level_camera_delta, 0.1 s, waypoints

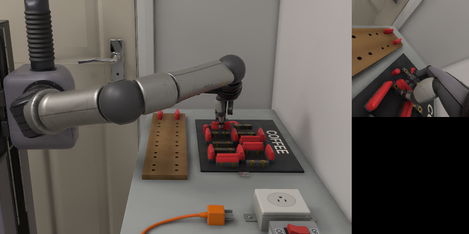R 123 395 1086, 0 100 3, 7 -3 100, 9, tips 13 28 104, 20 49 105, 5 49 105, -9 35 47. Base. Camera 426, 0 33 94, 100 0 0

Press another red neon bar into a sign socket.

R500499500500500500491t500517494i499491497m499492496r500501500 B500500500
